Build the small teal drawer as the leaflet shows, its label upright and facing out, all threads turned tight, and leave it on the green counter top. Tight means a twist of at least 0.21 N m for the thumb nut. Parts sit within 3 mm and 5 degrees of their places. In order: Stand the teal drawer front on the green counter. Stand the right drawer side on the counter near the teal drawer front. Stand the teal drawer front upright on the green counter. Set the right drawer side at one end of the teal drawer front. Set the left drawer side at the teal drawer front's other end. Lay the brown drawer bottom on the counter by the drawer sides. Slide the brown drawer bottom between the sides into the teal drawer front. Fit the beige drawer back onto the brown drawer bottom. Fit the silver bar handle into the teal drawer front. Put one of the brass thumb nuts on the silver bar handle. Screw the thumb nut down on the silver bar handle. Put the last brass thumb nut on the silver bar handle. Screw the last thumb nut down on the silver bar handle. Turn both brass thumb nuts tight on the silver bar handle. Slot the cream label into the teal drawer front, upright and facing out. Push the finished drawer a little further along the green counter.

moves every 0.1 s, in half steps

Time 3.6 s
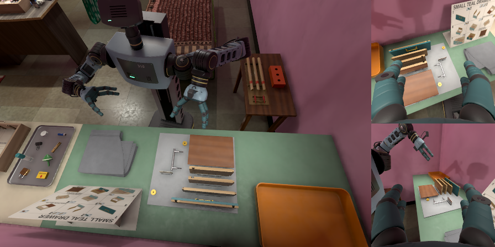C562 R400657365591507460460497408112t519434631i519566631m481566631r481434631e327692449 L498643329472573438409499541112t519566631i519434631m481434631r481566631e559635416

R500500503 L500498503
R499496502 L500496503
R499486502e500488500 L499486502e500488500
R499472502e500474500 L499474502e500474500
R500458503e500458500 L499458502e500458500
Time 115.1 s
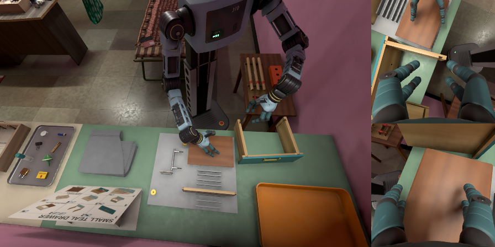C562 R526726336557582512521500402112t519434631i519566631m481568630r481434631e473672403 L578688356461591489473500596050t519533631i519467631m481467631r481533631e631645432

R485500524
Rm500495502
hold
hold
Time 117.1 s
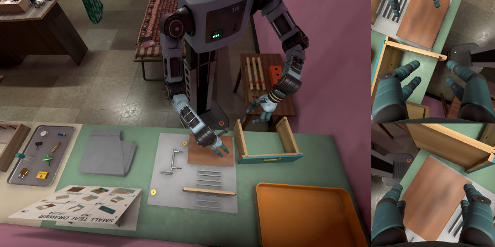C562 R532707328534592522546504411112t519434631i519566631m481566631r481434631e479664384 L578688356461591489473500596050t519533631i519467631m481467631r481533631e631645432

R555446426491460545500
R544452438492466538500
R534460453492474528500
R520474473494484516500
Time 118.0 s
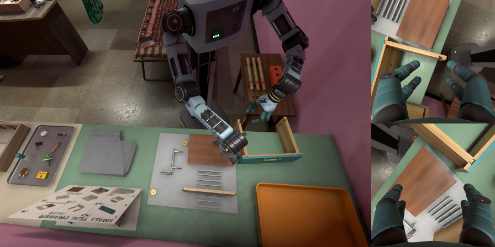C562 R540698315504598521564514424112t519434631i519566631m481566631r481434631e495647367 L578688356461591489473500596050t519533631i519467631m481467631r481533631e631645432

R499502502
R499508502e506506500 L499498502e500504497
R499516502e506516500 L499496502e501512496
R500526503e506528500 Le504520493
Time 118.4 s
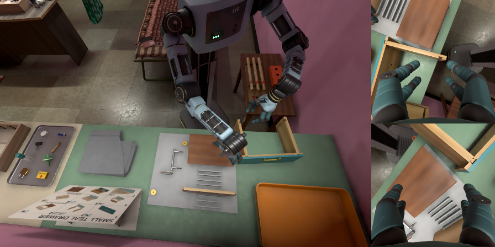C562 R540700315504598521564514424112t519434631i519566631m481566631r481434631e496649367 L578688356461591489473500596050t519533631i519467631m481467631r481533631e631645432

R500534503e504536498 Le504526493
R500542503e504540498 Le505530491
R499544504e504544498 L500498503e503532490
R499546504e504544498 Le503530490
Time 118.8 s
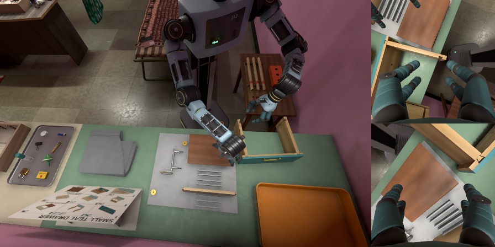C562 R541707315504598521564514424112t519434631i519566631m481566631r481434631e496655367 L578688356461591489473500596050t519533631i519467631m481467631r481533631e632650431

R497542503e504540498 Le503528490
R499534502e503532497 L500500503e501524490
R499526502e503524497 L499502502e501518493
L499500502e500510494
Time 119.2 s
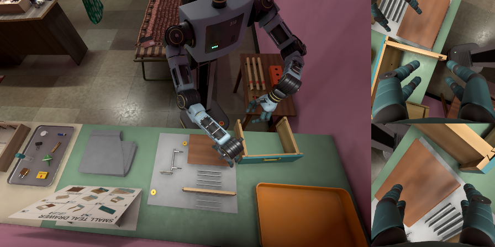C562 R541713315504598521564514424112t519434631i519566631m481566631r481434631e496662367 L578688356461591489473500596050t519533631i519467631m481467631r481533631e633654430

hold
hold
hold
R505520504
R509540505499500502500
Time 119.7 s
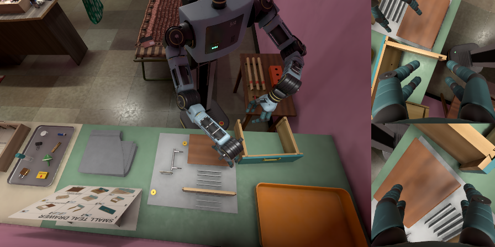C562 R541714315504598521564514424112t519434631i519566631m481566631r481434631e496663367 L578688356461591489473500596050t519533631i519467631m481467631r481533631e633655429

R513558506
R515562504
R512556505
R505546504
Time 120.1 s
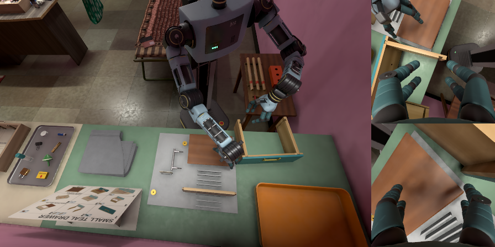C562 R543724315503598521563515424112t519434631i519566631m481566631r481434631e500662368 L578688356461591489473500596050t519533631i519467631m481467631r481533631e633655429

R500534506
R495524509
R493514515497498500500
R489504522500494500500
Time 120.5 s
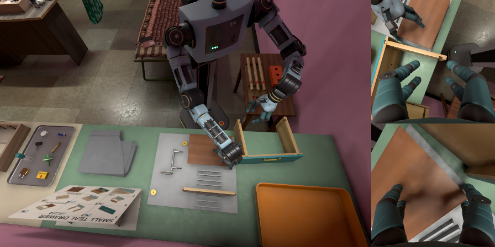C562 R543729316503598521564514424112t519434631i519566631m481566631r481434631e500663369 L578688356461591489473500596050t519533631i519467631m481467631r481533631e633655429

R488500529500490500500
R489498532500486500500
R490500534500484500500
R489500532500484500500m500499501
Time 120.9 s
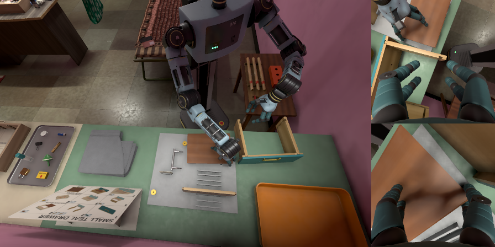C562 R541729320502598520569514429112t519434631i519566631m481567631r481434631e496668372 L578688356461591489473500596050t519533631i519467631m481467631r481533631e633655429

R489500532500484500500m500498501
R487498531500484500500
R486498532500482500500
R484498531502482501500
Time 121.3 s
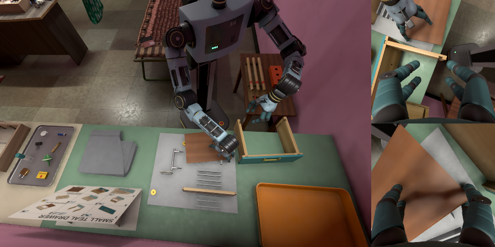C562 R539729325500598520574513434112t519434631i519566631m481567631r481434631e492672375 L578688356461591489473500596050t519533631i519467631m481467631r481533631e633655429

R484498531502482501500
R486498530502484501500
R489500522m500498501
hold
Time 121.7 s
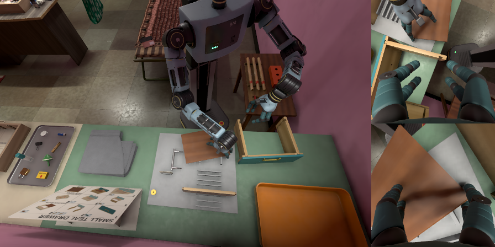C562 R537729330497598520581514443112t519434631i519566631m481566631r481434631e488674377 L578688356461591489473500596050t519533631i519467631m481467631r481533631e633655429

hold
Rm500498500
hold
hold
Rm500501500
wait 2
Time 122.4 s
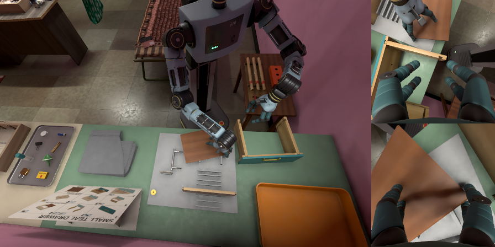C562 R537729330497598521581514443112t519434631i519566631m481566631r481434631e488674377 L578688356461591489473500596050t519533631i519467631m481467631r481533631e633655429

R495498509500494500500
R489496517500490500500
R485496521500486500500
R485496521498488499500
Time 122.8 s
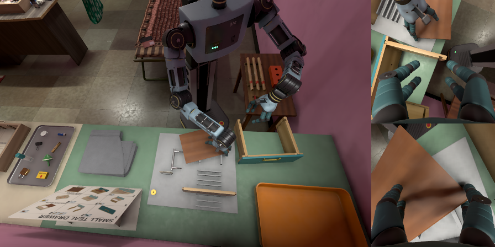C562 R535729332496598521583514447112t519434631i519566631m481566631r481434631e486675378 L578688356461591489473500596050t519533631i519467631m481467631r481533631e633655429

R490498515500492500500
R495498509
R503492500500498500500
R509484495
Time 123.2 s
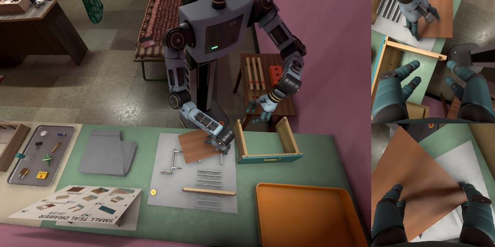C562 R535729333496598520585514450112t519434631i519566631m481566631r481434631e485676379 L578688356461591489473500596050t519533631i519467631m481467631r481533631e633655429

R511470496
R507460498
R504466501
hold
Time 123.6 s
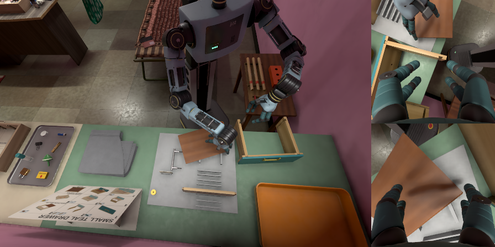C562 R536723333496598520586514450112t519434631i519566631m481566631r481434631e485675377 L578688356461591489473500596050t519533631i519467631m481467631r481533631e633655429

hold
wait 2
R499498502
R499494502 L500500503
R499486502e503484497 Le499492502
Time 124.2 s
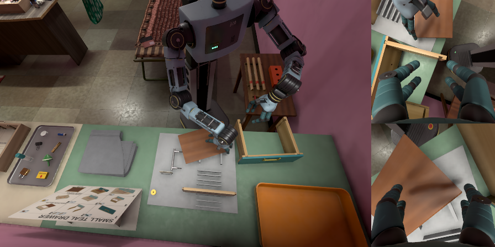C562 R536723332496598520586514450112t519434631i519566631m481566631r481434631e486675377 L578688356461591489473500596050t519533631i519467631m481467631r481533631e633655429

R499474502e503472497 Le496486505
R500464503e503462497 Le495476506
R500458503e503456497 Le495472506
R500454503e504452498 Le495468506
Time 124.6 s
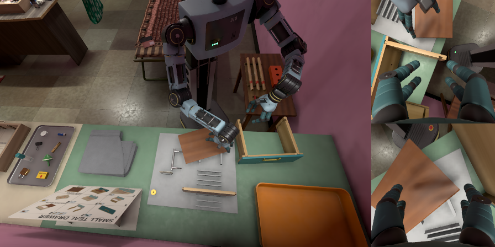C562 R536717332496598520585514450112t519434631i519566631m481566631r481434631e485670377 L578688356461591489473500596050t519533631i519467631m481467631r481533631e632652430

R499452502e504450498 Le492468506
R499454502e504452498 Le492470506
R499460502e504456498 Le493472505
R500466503e503466497 Le495476503
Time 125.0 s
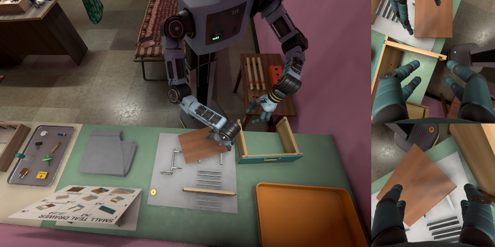C562 R536710332496598520585514450112t519434631i519566631m481566631r481434631e485662377 L578688356461591489473500596050t519533631i519467631m481467631r481533631e631647432

R500476503e503476497 L499498502
hold
hold
hold
R475494505501508496500t500502500i500497500m500498500r500503500 L476504504
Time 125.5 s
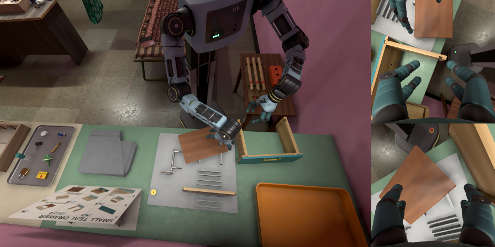C562 R536708332496598520585514450112t519434631i519566631m481566631r481434631e485659377 L578688356461591489473500596050t519533631i519467631m481467631r481533631e631645432

R450490510501520493500t500512500i500488500m500488500r500512500 L449512504
R412486515503534487500i500488500r500512500e413516532 L414522506
R382482519503546484500t500511500i500489500m500489500r500511500e375506536 L387528507
R361478522504554480500t500511500i500489500m500490500r500511500e340486541 L370532509
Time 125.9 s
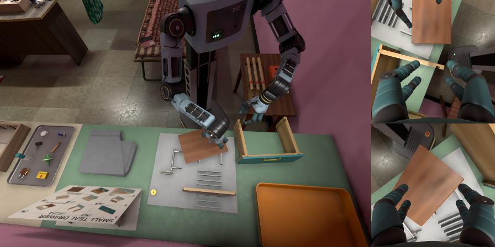C562 R525706334505598521577509437092t519446631i519554631m481555632r481446631e473662381 L567692356461591489473500596050t519533631i519467631m481467631r481533631e626647429

R352476524505558478500t500511500i500489500m500490500r500511500e335476557 L366536508
R348474526505560475500t500511500i500489500m500490500r500511500 L374544507
R349474527505560475500t500511500i500489500m500490500r500511500 L390556507499502502500
R352478527505560478500t500510500i500489500m500490500r500511500 L424572507
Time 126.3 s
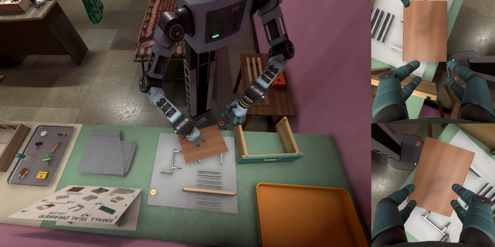C562 R500702337525595518553502415066t519460632i519542631m481543632r481458631e447658393 L546699357461592489473500596050t519533631i519467631m481467631r481533631e613650424

R362492525504556480500t500504500i500496500m500490500r500504500 L456584505
R395528519504542485500t500503500i500495500m500496500r500505500 L483586504
R432564513502526491500i500496500m500496500r500504500 L496578505
R468586507503514497500t500504499i500495499m500496499r500505499 L502554504
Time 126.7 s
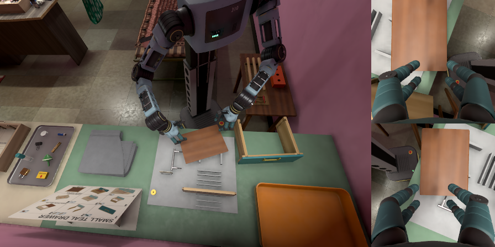C562 R482705340539591512529500404053t519466632i519535631m481536632r481465632e439657407 L540713357461591489474500597050t519533631i519467631m481467631r481533631e606654425

R486584504t500510498i500486497m500485497r500514497
R496558505t500500499i500499500m500499500r500501500 L503510503
R499530504499500502500t500497500m500502500
Rt500495501
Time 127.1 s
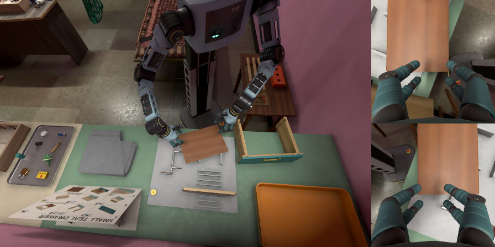C562 R480716341539591511526501404045t519469630i519530631m481530631r481470631e440659409 L540716357461591489474500596050t519533631i519467631m481467631r481533631e605655426

hold
hold
Ri500501500r500499500
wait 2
R502522501 L502522501
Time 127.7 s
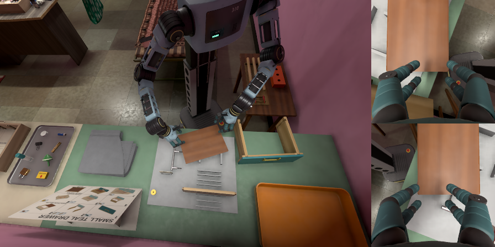C562 R480716341539591511527500404050t519467631i519533631m481533631r481467631e440659409 L540716357461591489474500596050t519533631i519467631m481467631r481533631e605655426

R503544503 L502546501
R503560503 L502562501
R504560501 L500562500
R503552503 L499554502
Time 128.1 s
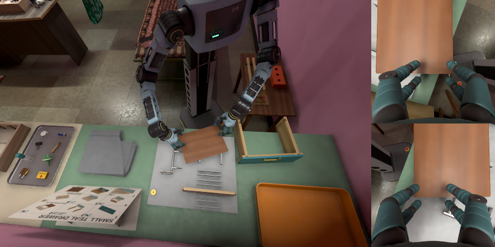C562 R481726340539591511527500404050t519467631i519533631m481533631r481467631e443660408 L540726357460591489474500596050t519533631i519467631m481467631r481533631e602656426

R507542504 L496542502
R513526506 L489526501
R518512507 L486512498
L487506500
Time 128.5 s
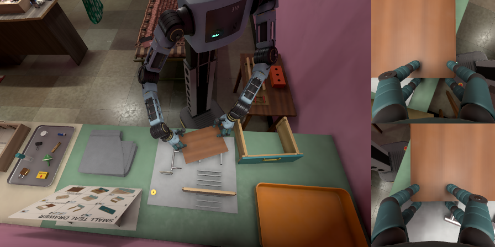C562 R482730341539591511527500404050t519467631i519533631m481533631r481467631e445662408 L539730357460591489474500596050t519533631i519467631m481467631r481533631e598657426

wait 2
Rr500499500
R509506505 Li500499501
hold
R509496505t500501500i500501501m500501501 L492496501
R509480505 L492480501t499500501r500500501
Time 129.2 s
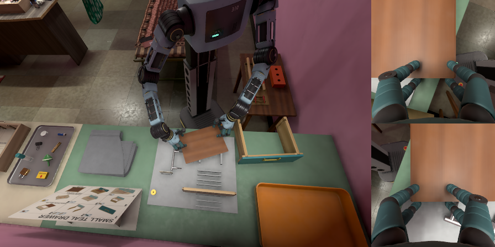C562 R482729341539592510527500404050t519467631i519533631m481533631r481467631e445662408 L539730356461591489474501596050t519533631i519467631m481467631r481533631e598656425

R509458505 L492458501i500499501e518490494
R509434505 L492432501
R509420508 L492418504
R509416508 L492414504
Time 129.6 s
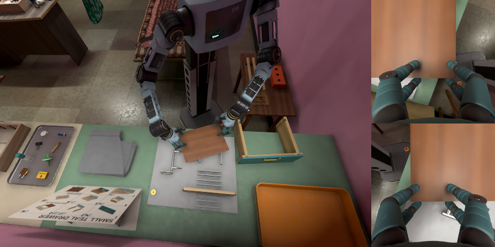C562 R482721341538592510526500404050t519467631i519533632m481533631r481467631e442660409 L539722356461592489473500596051t518533632i519466632m481467631r481533631e602655425

R508420506r500499500e490492499 L492418504i500501500
R509430505 L492428501r500501500
R509448505i500500499 L492446501
Rm500501500 L492466501
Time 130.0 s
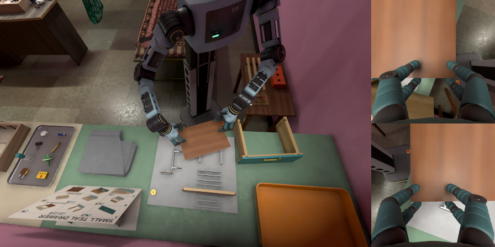C562 R482710341538592510526500404050t519467631i519533631m481533631r481467631e440659409 L539710356461592489473500596050t518533632i519467632m481467631r481533631e606653424

Lt500499499i500501499
R508494506
L492494501499500502500
hold
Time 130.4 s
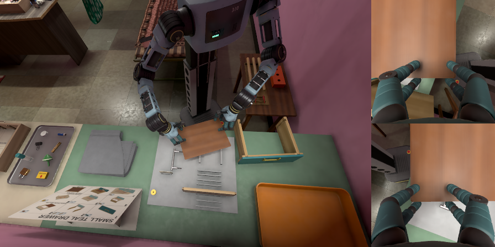C562 R482708341538592511526500404050t519467631i519533631m481533631r481467631e440658409 L539709356461592490474500596049t518533631i519468631m481467631r481533631e606653424

Rt500499500 Li500499500
Rr500498501
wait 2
R510478506 L493476502t500500501m500499501r500501500
R515460510m500501500 L498458506
R536452525500502497500 L520450517499502502500t501501500
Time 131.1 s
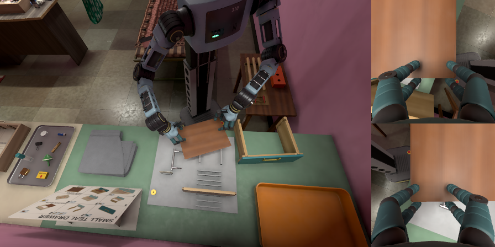C562 R482706341538592511526500404050t519467631i519533631m481533631r481467631e439658409 L539706356462592490473500596049t518533631i519467631m481467631r481533631e607652423

R561460546500504497500 L545458533499504502500r500500499
R585474564500506497500 L571472546499506502500
R600486574501506498500 L587484555500508503500m500499500e582500548
R608492577500508497500 L595492558500508503500r500501500e583496557
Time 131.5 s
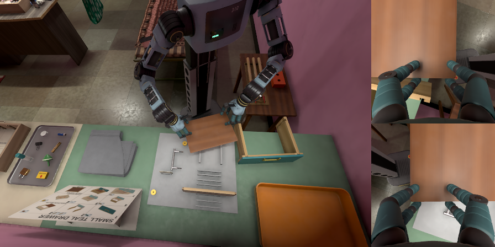C562 R490701347538592509524500403050t519467631i519533631m481533631r481467631e440660413 L548701361462592490475500597050t519533631i519467631m481467632r481533630e618652429

R609496578500508497500m500502500 L595496558500510503500e582492561
R608496580500508497500t500501500r500499500 L595498558499510502500t499500501r500501501
R608496580501508496500 L595498558499510502500m500499500
R608496580501508496500 L596496560500510503500
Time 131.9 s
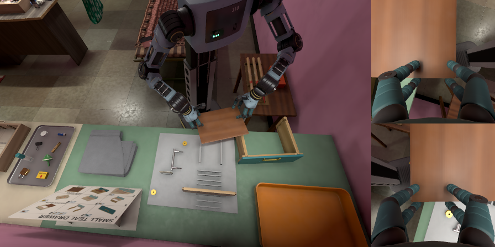C562 R509701361538592507519500402050t519467631i519533631m481533631r481467631e444663418 L567701372461592491481501598050t519533631i519467631m481467631r481533631e631651440

R609496578501508496500 L596498560500508503500
R609496578500508497500 L596496560500508503500
R609496578500508497500 L596498560500510500500
R609496578500508497500 L595496558500510500500t500500499m500500499
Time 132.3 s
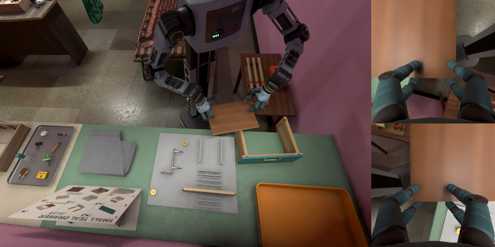C562 R525701373539592506514500401050t519467631i519533631m481533631r481467631e450667422 L584701381460591493485501599050t519533632i519467631m481467631r481533631e641647453

R609494578501508496500t500499500e562528523 L593498560500510500500
R608494577501508496500 L593498560500508503500
R608494577501508496500r500498500 L593498560500508503500r500501501
R608494577498508496500m500501501 L593496560500508503500
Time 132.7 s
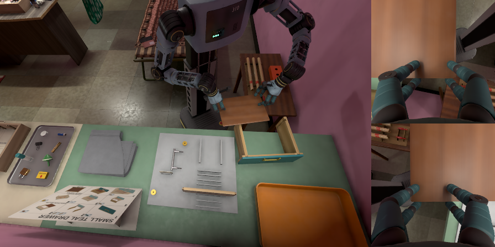C562 R540701383539592504510500401050t519467631i519533631m481533631r481467631e460671425 L598701390460591495489501599050t519533631i519467631m481467630r481533631e648641465

R608496577498508496500 L593496557500510500500
R608496577500508497500r500498500 L593498557500510500500
R605498575500508497500 L589502556500508500500m500499501
R592516567501508496500 L578518550499508502500
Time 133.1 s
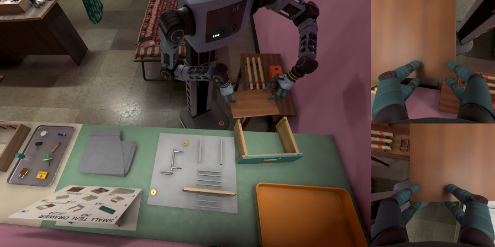C562 R559701397539592501505499400050t519467631i519533631m481533631r481467631e472673429 L617701400460592497495501600050t519533631i519467631m481467630r481533631e652634475

R579536556 L562538541
R553560537501504496500 L537560528
R530574520t500501500 L513576516502502501500
R514582509m500502500 L496584507
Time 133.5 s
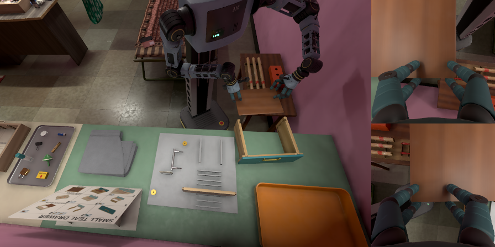C562 R568709404539592500502499400050t519467631i519533631m481533631r481467631e477674432 L627709406459591498497501600050t519533631i519467631m481467631r481533631e652633478

R505584504 L489586501e484536479
R503584503 L486586501r500500499e482536477
R503584503 L486586501m500498501
R503576503t499500501 L487578503
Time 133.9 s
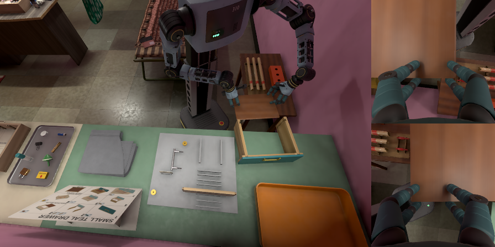C562 R568722404539592501502500400050t519467631i519533631m481533631r481467631e475673432 L627722406459591499497500600050t519533631i519467631m481467631r481533631e650639475

R504564501m500501500 L487566503
R504540501 L487542503
Lm500499500r500500501
R504504501 L487506500
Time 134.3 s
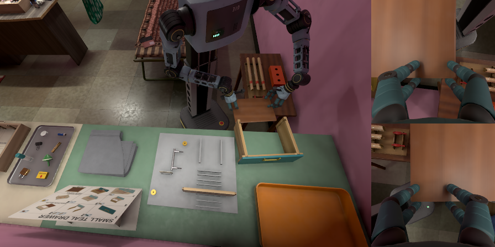C562 R568732404540592501502500400050t518467632i519533631m481533631r481467631e475673432 L627732406459591499497500600050t519533631i519467631m481467632r481533631e647643473

hold
Lr500501501
Rt500500499r500498501
hold
hold
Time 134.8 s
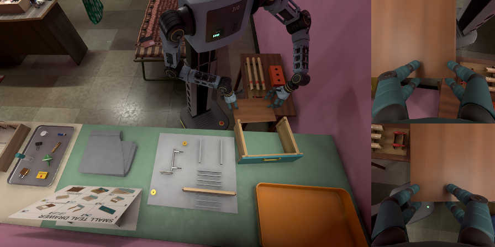C562 R568732405540592501502500400050t518467631i519533631m481533631r481467631e475673432 L627733406460592499497500600050t519533631i519467631m481467631r481533631e647643473

R502496491 L486496491
R503496481 L484496482499500502500r500501500
R501498474498500496500 L482496475m500499500
R502498473 L483496473
